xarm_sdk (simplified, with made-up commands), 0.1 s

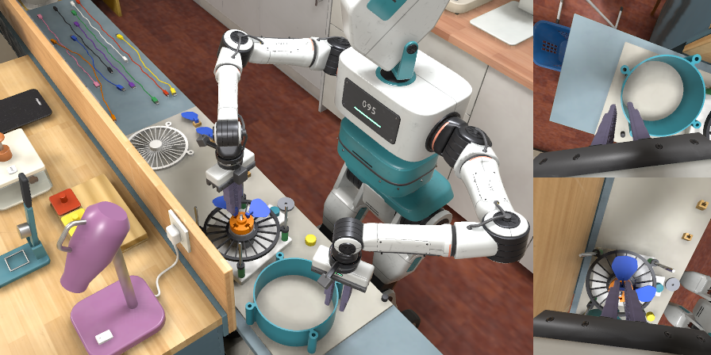R 514 -92 150, 0 3 -100, -98 -19 0, 12. L 466 279 119, 0 0 -100, 47 -88 0, 26. Base. Camera 1010 739 1272, -41 -56 -72, -81 58 1
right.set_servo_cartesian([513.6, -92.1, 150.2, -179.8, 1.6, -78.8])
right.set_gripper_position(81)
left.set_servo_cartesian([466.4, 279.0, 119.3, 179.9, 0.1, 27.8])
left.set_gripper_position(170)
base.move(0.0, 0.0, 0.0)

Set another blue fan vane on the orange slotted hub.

right.set_servo_cartesian([513.0, -91.8, 138.5, -179.8, 1.6, -78.8])
right.set_gripper_position(1)
left.set_servo_cartesian([466.3, 279.1, 119.4, 179.9, 0.1, 27.8])
base.move(-0.2, 0.0, 0.0)
